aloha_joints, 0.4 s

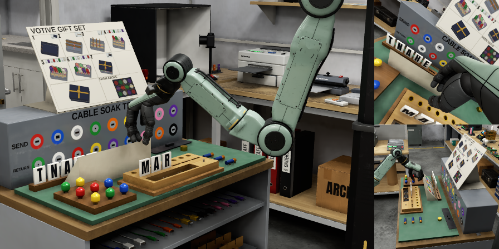R joints -19 9 120 -17 -94 25, 580 130 156, 3 3 -100, 98 -20 2, 21, tips 19 36 149, 31 76 150, 8 76 150, -13 48 79. Torso joints 727. Base. Camera -462 1568 627, 51 -83 -24, -85 -52 1
[-0.335, 0.156, 2.099, -0.297, -1.639, 0.436, 0.18, 0.019, 0.036, 0.149, 0.031, 0.076, 0.150, 0.008, 0.076, 0.150, -0.013, 0.048, 0.079, 0.727, 0.000, 0.000, 0.000]

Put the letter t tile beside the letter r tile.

[-0.406, 0.348, 1.822, -0.294, -1.567, 0.540, 0.18, 0.019, 0.036, 0.149, 0.031, 0.076, 0.150, 0.008, 0.076, 0.150, -0.013, 0.049, 0.079, 0.727, 0.000, 0.000, 0.000]
